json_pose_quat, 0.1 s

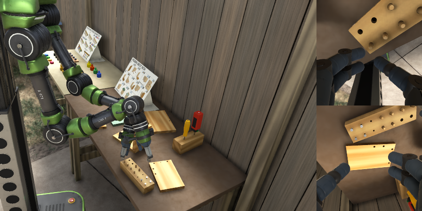R 510 -363 1064, 22 18 -96, -18 97 14, 55, tips 0 -37 145, 12 35 147, -12 35 146. L 441 -219 940, -9 11 -99, -37 -93 -7, 13, tips 0 16 145, 12 -14 147, -12 -14 147. Base. Camera 257 -1195 1781, 28 83 -48, 96 -26 11
{"right": {"position": [0.510, -0.363, 1.064], "rotation": [0.120, -0.080, 0.986, 0.083], "gripper": 0.055, "thumb": [0.000, -0.037, 0.145], "index": [0.012, 0.035, 0.147], "middle": [-0.012, 0.035, 0.146]}, "left": {"position": [0.441, -0.219, 0.940], "rotation": [0.046, -0.980, 0.186, 0.053], "gripper": 0.013, "thumb": [0.000, 0.016, 0.145], "index": [0.012, -0.014, 0.147], "middle": [-0.012, -0.014, 0.147]}, "base": [0.000, 0.000, 0.000]}

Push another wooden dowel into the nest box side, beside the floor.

{"right": {"rotation": [0.121, -0.080, 0.986, 0.083]}, "left": {"position": [0.442, -0.219, 0.920], "thumb": [0.000, 0.016, 0.146], "middle": [-0.012, -0.015, 0.147]}}
